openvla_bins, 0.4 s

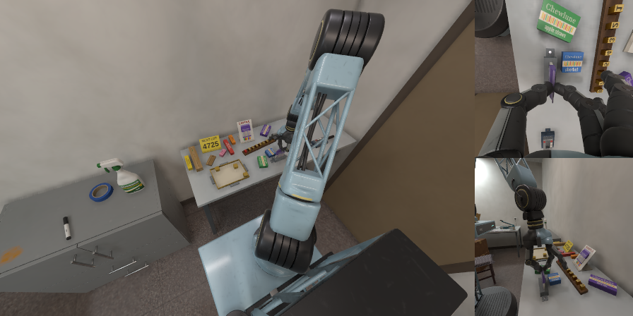R 285 -67 1059, -4 55 83, -41 -77 49, 0, tips 0 -12 175, 30 95 176, 0 8 178, -30 95 176. Camera 888, 0 -64 -77

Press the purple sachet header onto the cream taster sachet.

128 136 137 128 128 128 0 128 128 128 128 128 128 128 128 128 128 128 128
